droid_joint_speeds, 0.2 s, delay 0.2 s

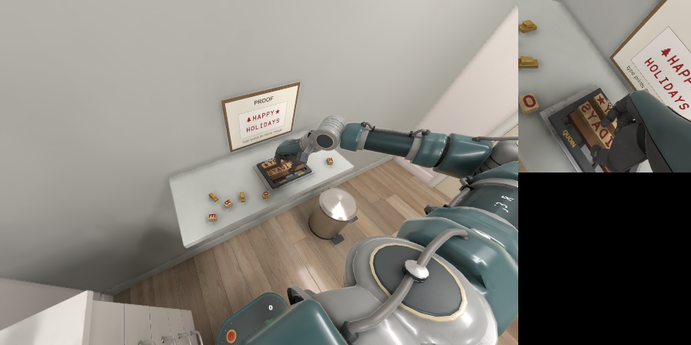R joints 70 93 -83 119 80 -42 7, 445 -336 906, 0 -1 -100, 93 37 0, 17, tips 15 24 124, 15 69 125, 6 44 69, -10 40 62, -22 39 56. Torso joints 667. Camera 119 -43 1384, 56 -31 -77, -49 -87 0

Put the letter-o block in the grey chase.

[-0.03, -0.34, 0.10, -0.06, 0.82, -0.53, -1.61, 0.82, 0.000, 0.000, 0.000, 0.000, 0.000, 0.000, 0.000, -0.001, 0.008, 0.000, 0.000, 0.009, 0.004, -0.001, 0.009, 0.000]
